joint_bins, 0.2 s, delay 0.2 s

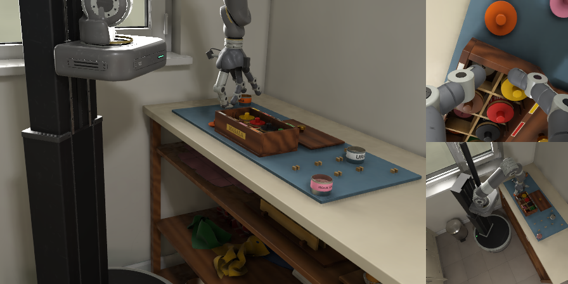R joints -24 39 37 124 -52 36 14, 295 360 115, -3 1 -100, 34 94 0, 25, tips 0 -26 175, 30 121 160, 0 23 178, -30 125 157. Torso joints 886. Base. Camera 737 -1137 516, -30 90 -33, 94 33 4

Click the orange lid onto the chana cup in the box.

108 139 113 126 122 114 161 43 128 128 128 128 128 128 128 128 128 128 128 128 128 128 128 128
